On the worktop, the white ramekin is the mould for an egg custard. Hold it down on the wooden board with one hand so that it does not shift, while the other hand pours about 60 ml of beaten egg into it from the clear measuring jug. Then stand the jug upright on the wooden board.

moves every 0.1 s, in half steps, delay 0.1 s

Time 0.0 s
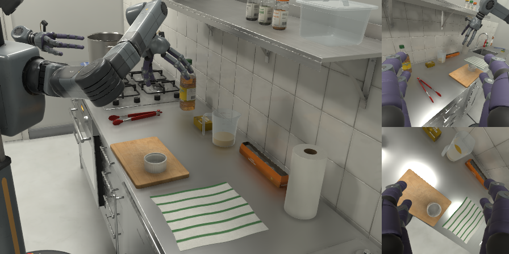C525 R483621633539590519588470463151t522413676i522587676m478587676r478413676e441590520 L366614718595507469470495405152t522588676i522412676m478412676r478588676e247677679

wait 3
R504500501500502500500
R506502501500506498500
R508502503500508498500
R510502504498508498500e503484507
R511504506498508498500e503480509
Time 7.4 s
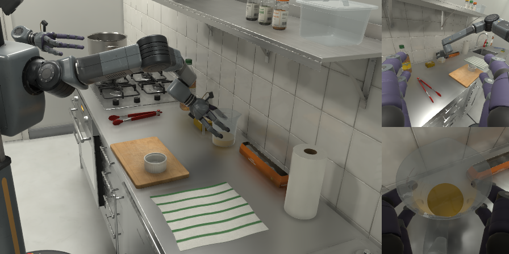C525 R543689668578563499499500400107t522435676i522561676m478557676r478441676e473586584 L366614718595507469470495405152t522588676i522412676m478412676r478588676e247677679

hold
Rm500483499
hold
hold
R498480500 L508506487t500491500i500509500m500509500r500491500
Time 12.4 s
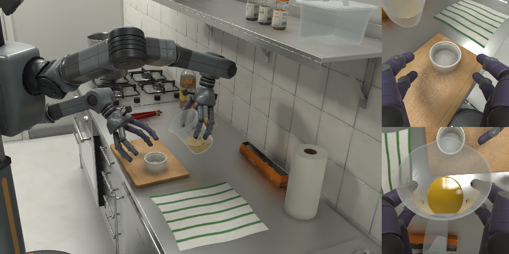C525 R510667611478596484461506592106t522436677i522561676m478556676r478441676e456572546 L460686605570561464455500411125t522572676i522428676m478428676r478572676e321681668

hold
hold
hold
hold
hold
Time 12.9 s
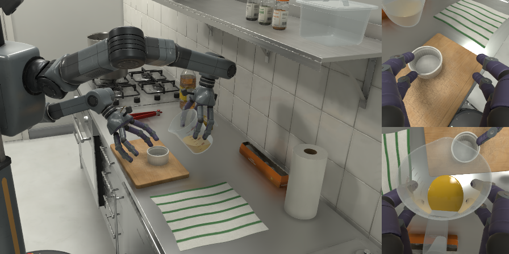C525 R510667612477596485461506592106t522436677i522561676m478556676r478441676e456572546 L460686605570561464455500411125t522572676i522428676m478428676r478572676e321681668

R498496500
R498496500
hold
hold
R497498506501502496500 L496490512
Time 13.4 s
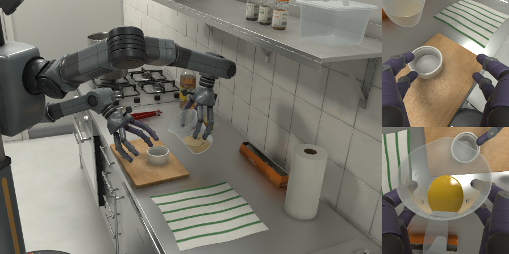C525 R510667612477596484461506592106t522436677i522561676m478556676r478441676e456572546 L460686605570561464455500411125t522572676i522428676m478428676r478572676e321681668

R494500511501504492500 L496480524
R491502517502506490500 L495480544
R490504523504508488500 L497490556
R488506524505508485500 L510508552
R486508522505508483500 L523524534e504498499
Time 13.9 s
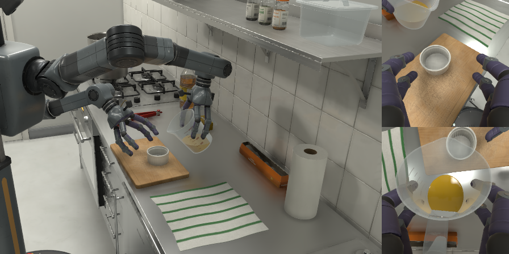C525 R508668615483598487466507594106t522436677i522561676m478556676r478441676e455571546 L459683614570562465455500411125t522572676i522428676m478428676r478572676e319680672

R485508516505506483500 L531534509e515502484
R486508512505504483500 L536536488t500495500i500505500m500505500r500495500
R487506508505504483500 L536534480t500494500m500506500r500494500e526488492
R487506504503502484500 L534534481i500505500m500506500r500494500e527476509
R489502502502502488500 L527526486i500506500m500506500r500494500e526472516
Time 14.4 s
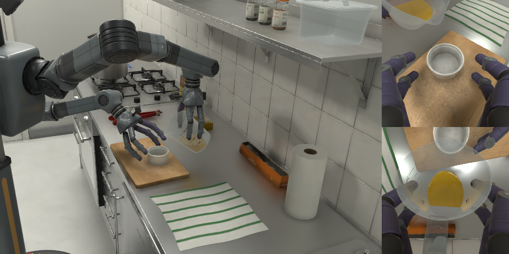C525 R506671620499600492472508596106t522436677i522561676m478556676r478441676e451567543 L468691616570562464455500411117t522568676i522431676m478432676r478568676e323678670

R491500503 L520520491500500500500i500506500m500505500e519474517
R496498501502500498500 Lt500499500e513484510
L500502498t500497500
L498500500t500496500
Li500507501m500507501r500493501
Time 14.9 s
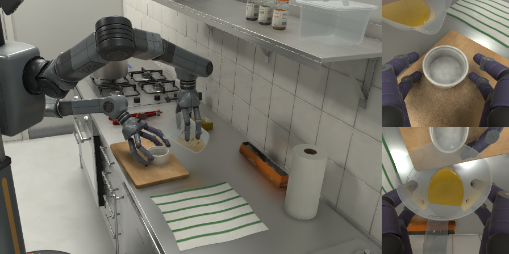C525 R504672620504600493473508596106t522436677i522561676m478556676r478441676e449565542 L473696614570562464455500411108t522565676i522438676m478438675r478563676e328673673

Lt500498500i500504500m500504500r500496500
Lt500490500i500511500m500512500r500489500
Lt500489500i500511500m500512500r500488500
Lt500490500i500512500m500512500r500488500
Lt500494500i500505500m500505500r500495500
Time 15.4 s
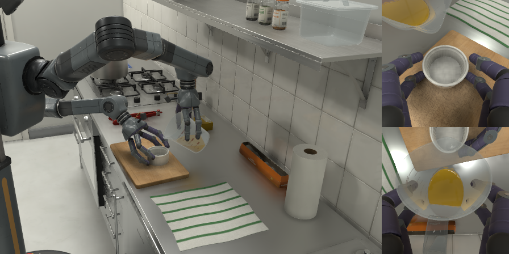C525 R504672620504600493473508596106t522436677i522561676m478556676r478441676e449565542 L473696614570562464455500411087t522554676i522448676m478449676r478552676e328673673

Lt500503500i500504500m500504500r500496500
Lt500497500i500513499m500512499r500488499
Lt500490499i500521497m500520497r500479497
Lt500486499i500525496m500524496r500474496
hold
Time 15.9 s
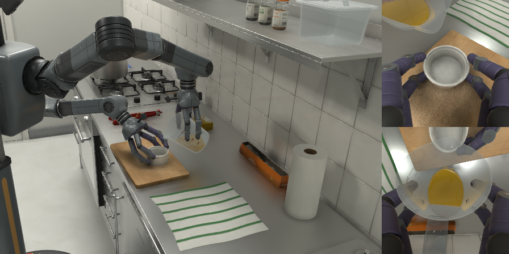C525 R504672620504600493473508596106t522436677i522561676m478556676r478441676e449565542 L473696614570562464455500411081t522552676i522452676m478455676r478549676e328673673

Lr500473495
hold
hold
L498500500
L498504500
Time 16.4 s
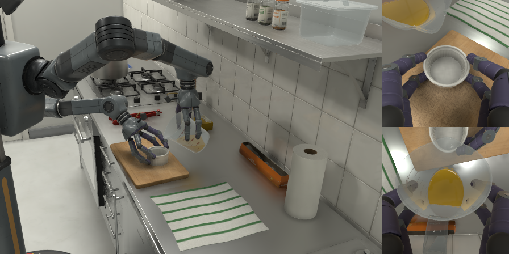C525 R504672620504600493473508596106t522436677i522561676m478556676r478441676e449565542 L473696614570562464455500411080t522551676i522453676m478456676r478548676e328673673

R498496500500500498500 L498508500
L498512500
hold
hold
hold
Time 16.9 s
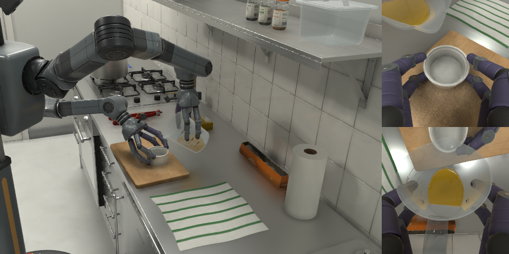C525 R504672620505600493473508596106t522436677i522561676m478556676r478441676e448565542 L473696614570561464455500411080t522551676i522453676m478455676r478548676e328673673

R496500497499500494500
R490504496502500488500
R487504494503500482500
R487502494504500476500
R487500494504500478500
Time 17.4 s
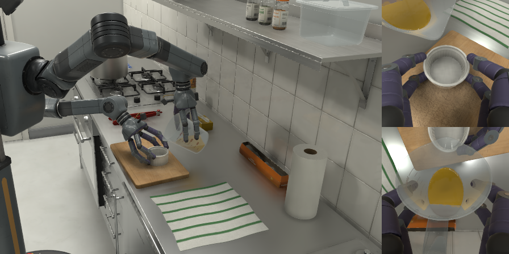C525 R503673619513599494474509596106t522436677i522561676m478556676r478441676e445562541 L473696614570561464455500411080t522551676i522453676m478455676r478548676e328673673

R488496496505500481500
R492494497505500485500e478490488 L500510500
R492492499502500486500e485500483
R494492499502500488500e487504484
R494492499502498490500e486504486
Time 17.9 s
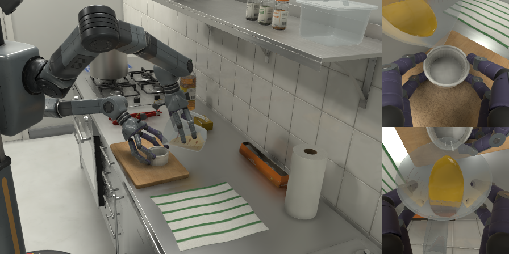C525 R501673619530595498476510597106t522436677i522561676m478556676r478441676e438558538 L473696614570561464455500411080t522551676i522453676m478455676r478548676e328673673

R496494499501500494500e491502490
hold
R500498500500500500500
hold
hold
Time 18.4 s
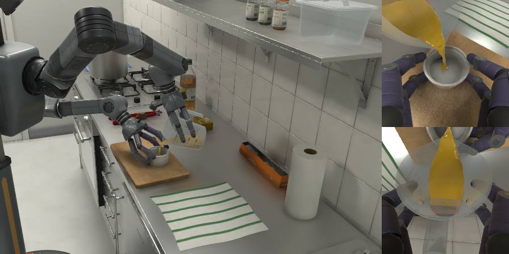C525 R500672618535594499476510597106t522436677i522561676m478556676r478441676e437558536 L473696614570561464455500411080t522551676i522453676m478455676r478548676e328673673

Lr500475496
hold
hold
hold
hold
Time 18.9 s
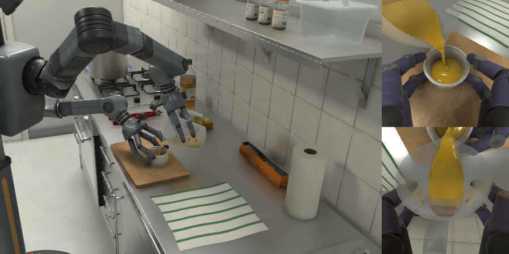C525 R500672618535594499476510596106t522436677i522561676m478556676r478441676e437558536 L473696614570561464455500411080t522551676i522453676m478455676r478548676e328673673

hold
hold
hold
hold
hold
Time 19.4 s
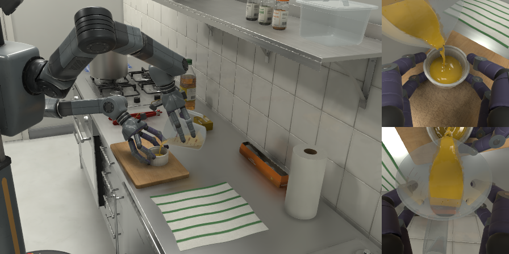C525 R500672618535594499476510597106t522436677i522561676m478556676r478441676e437558536 L473696614570561464455500411080t522551676i522453676m478455676r478548676e328673673

hold
hold
hold
hold
hold
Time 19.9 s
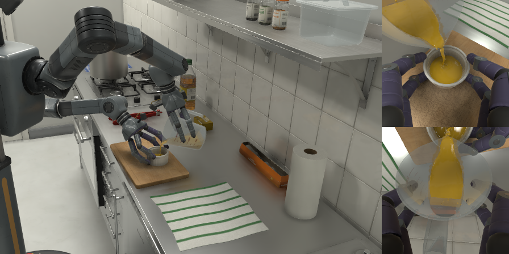C525 R500672618535594499476510596106t522436677i522561676m478556676r478441676e437558536 L473696614570561464455500411080t522551676i522453676m478455676r478548676e328673673

hold
hold
hold
R500498500500500498500e501506494
R498496498e500512488
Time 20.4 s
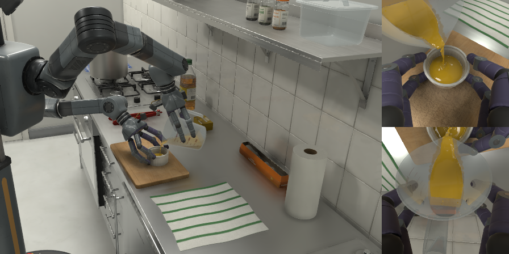C525 R500672618535594499476510596106t522436677i522561676m478556676r478441676e437558536 L473696614570561464455500411080t522551676i522453676m478455676r478548676e328673673

R498496498500500498500e500516486
Re502516488
R498498502500500498500
hold
R500498500
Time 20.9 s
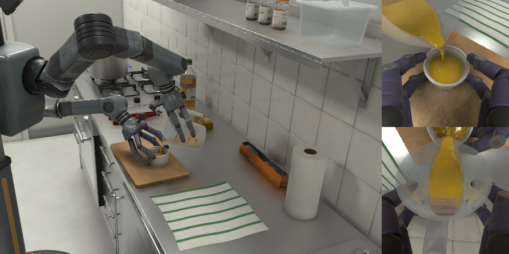C525 R500672618536593499476510597106t522436677i522561676m478556676r478441676e437562533 L473696614570561464455500411080t522551676i522453676m478455676r478548676e328673673

hold
hold
hold
hold
R502498500
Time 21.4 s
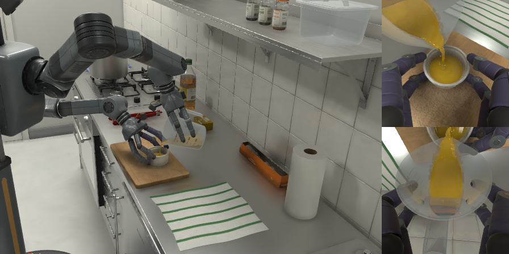C525 R500672618536593499476510597106t522436677i522561676m478556676r478441676e437561533 L473696614570561464455500411080t522551676i522453676m478455676r478548676e328673673

hold
R500500500
hold
hold
hold
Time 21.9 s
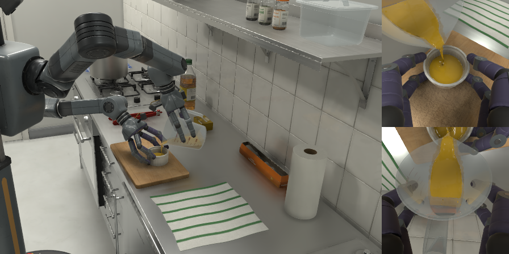C525 R500672618536593499476510597106t522436677i522561676m478556676r478441676e437562533 L473696614570561464455500411080t522551676i522453676m478455676r478548676e328673673

hold
hold
hold
hold
hold
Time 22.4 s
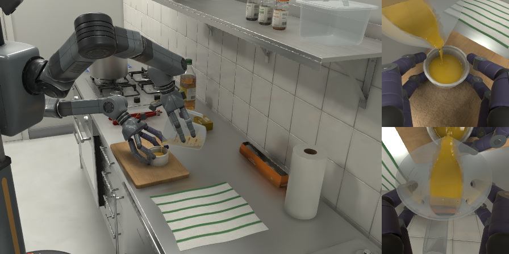C525 R500672618536593499476510597106t522436677i522561676m478556676r478441676e437562533 L473696614570561464455500411080t522551676i522453676m478455676r478548676e328673673

hold
hold
hold
hold
hold
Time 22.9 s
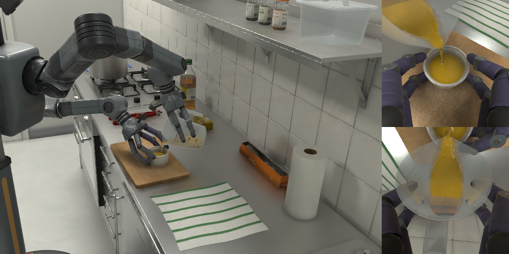C525 R500672618536593499476510597106t522436677i522561676m478556676r478441676e437562533 L473696614570561464455500411080t522551676i522453676m478455676r478548676e328673673

hold
hold
R500498500500500502500
R506500501498500510500
R512504502497500520500
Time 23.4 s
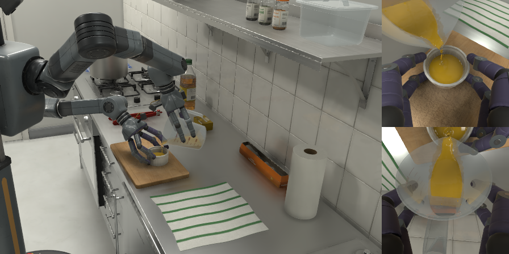C525 R500672618536593499476510597106t522436677i522561676m478556676r478441676e437562533 L473696614570561464455500411080t522551676i522453676m478455676r478548676e328673673

R516506503493500529500
R518506503492500533500
R515502505492500535500
R513496504492500537500 Lt500490499i501518497m501517497r501481497
R513494508492500535500 Lt500497500i500506500m500506500r500493500
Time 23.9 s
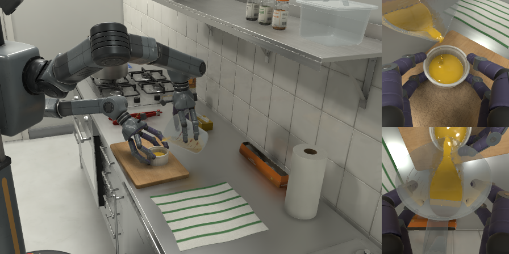C525 R503673619509599493473509596106t522436677i522561676m478556676r478441676e448569537 L473696614570561464455500411080t522551676i522453676m478455676r478548676e328673673

R512496516492502533500 Lt500501500i500499500m500499500r500501500
R512496528495504532500 Lt500502500i500498500m500498500r500502500
R510498536495504530500 Lt500503500i500497500m500497500r500503500
R509498542495504528500e552572543 Lt500504500i500497500m500496500r500504500
R509500546496504526500 Lt500511500i500486500m500482500r500514500
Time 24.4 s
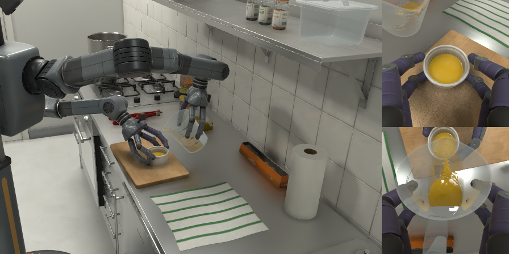C525 R505672624477597488473506596106t522436677i522561676m478556676r478441676e462582548 L473696613570561464455500411085t522554676i522450676m478454676r478550676e328673673

R508500548496504526500 Lt500513500i500484500m500473500r500522500
R509500544496506524500 L498506502t500509500m500472499r500523499
R505500531497504518500 L495504503m500478498r500518499
R499500518498502510500 L493502505
R496498512499502506500 L491498505m500495499r500505499
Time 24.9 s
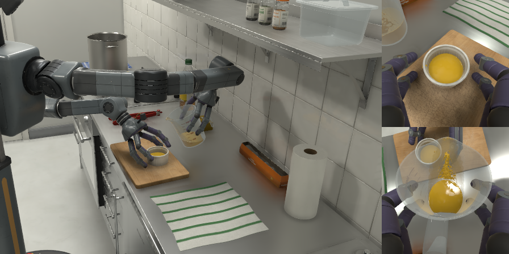C525 R506672636455588486476503597106t522436677i522561676m478556676r478441676e473607560 L473696614570561464455500411114t522567676i522434676m478426675r478572675e327674673

R496496510499502506500 L489494504m500500499r500501500
R497498508499502506500 L489490504m500508501r500496500
R499502508499502506500e504522513 L491492505m500510502r500492501
R498500512499502506500e505518517 L493494505m500509502r500491501
R493498515499500506500e507512519 L489492504m500506501
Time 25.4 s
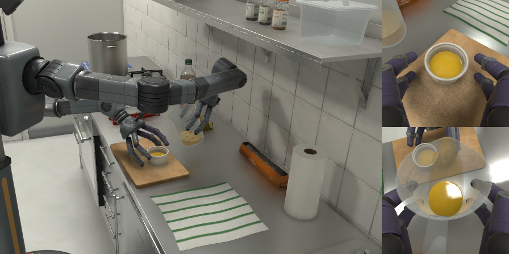C525 R506672638449585486478503597106t522436677i522561676m478556676r478441676e474615564 L470695615570562464455500411115t522567676i522433676m478427675r478573675e326674675

R489496514499500508500e506504515 L485488506
R484496512499502508500e506498511 L480484509
R484498510499502508500e505494507 L480484509
R486498510499502508500e503494507 L480484509
R486500510499502508500e503498509 L480484509
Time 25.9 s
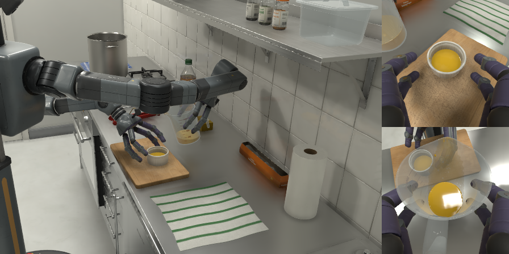C525 R503672642443581485479503598106t522436677i522561676m478556676r478441676e475616568 L466692617570562464455500411115t522567676i522433676m478432676r478568676e323674678

R484500510499502508500e505500509 L480484509
R466502509498504510500e499498496 L461478516
R440502508500506514500e497494481 L435464526
R420504503500506514500 L416460531
R417502500500504512500 L406466529e427504537
